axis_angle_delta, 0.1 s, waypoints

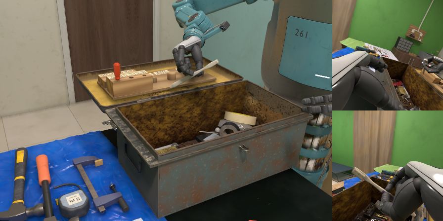R 501 -130 999, 29 65 -70, 94 -6 33, 0, tips 18 36 106, 19 53 107, 7 45 62. L 377 159 1004, 1 -92 -39, -99 4 -12, 96, tips 15 12 123, 21 -106 124, 4 -106 125. Base. Camera 1090 452 1321, -58 -68 -45, -77 64 2

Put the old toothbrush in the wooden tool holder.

right position: 1.0 -3.6 1.5; rotation: 0.74 0.13 -0.67 13.5; thumb: 0.1 0.4 -0.3; index: 0.1 -0.4 -0.2; middle: 0.0 0.0 0.0
left position: 0.0 0.0 0.0
base: 0.1 -0.1 0.0
